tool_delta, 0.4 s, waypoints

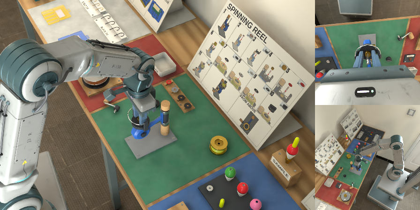R -52 1021 785, -1 100 0, -50 0 87, 24. Base. Camera 1168, 0 78 63, 100 0 0

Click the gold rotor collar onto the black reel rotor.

R500501491 B500500500
